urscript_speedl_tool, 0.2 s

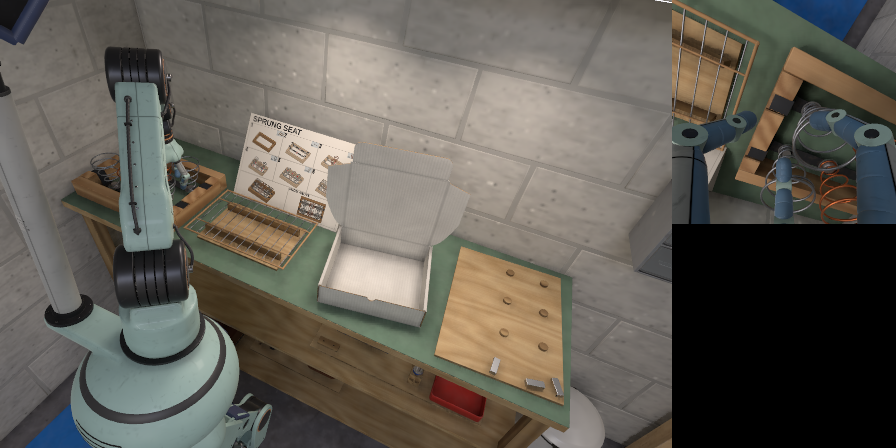R -457 780 1019, 0 100 0, -87 0 50, 60, tips 0 -39 146, 33 19 146, -33 19 146. Base. Camera 1715, 5 67 74, 100 -7 0

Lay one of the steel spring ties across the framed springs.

speedl(in_tool([-0.008, -0.240, 0.010, -0.01, 0.01, 0.46]), a=5)
rq_move(139)
set_thumb([0.000, -0.005, 0.001])
set_index([0.008, 0.006, 0.000])
set_middle([-0.008, 0.006, 0.002])
set_base([0.000, 0.000, 0.00])
